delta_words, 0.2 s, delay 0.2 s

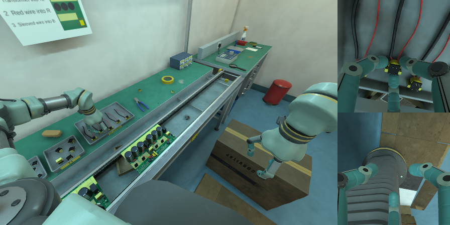R 302 400 187, 1 100 0, 51 0 -86, 55, tips 0 -36 147, 30 17 147, -31 18 147. L -397 590 469, 0 100 0, -9 0 100, 22, tips 0 19 146, 16 -9 147, -17 -10 146. Base. Head 22 42. Camera 681, 0 69 72, 100 0 0

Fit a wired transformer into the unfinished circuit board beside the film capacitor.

R right 0t500499500i500501500m500500500 L right 0 tipaway 0 close 18t500495500i495503498m505503499 B500500500 E500500
